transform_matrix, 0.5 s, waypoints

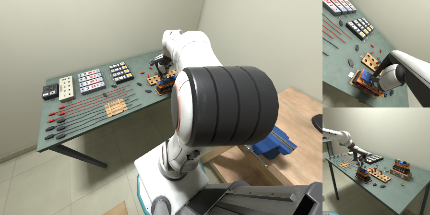R 503 -221 122, -9 -15 -99, 99 -10 -7, 0, tips 22 54 176, 23 77 178, 9 64 89, -14 61 79, -31 60 72. Base. Camera 3 116 589, 50 -32 -80, -54 -84 0
matrix: 0.087 0.993 -0.085 0.503 0.984 -0.099 -0.146 -0.221 -0.153 -0.071 -0.986 0.122; gripper: 0.000; thumb: 0.022 0.054 0.176; index: 0.023 0.077 0.178; middle: 0.009 0.064 0.089; ring: -0.014 0.061 0.079; little: -0.031 0.060 0.072
base: 0.000 0.000 0.000

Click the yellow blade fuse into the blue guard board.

matrix: 0.087 0.992 -0.090 0.504 0.983 -0.100 -0.153 -0.219 -0.161 -0.075 -0.984 0.121; thumb: 0.025 0.073 0.169; index: 0.026 0.059 0.171; ring: -0.015 0.061 0.079
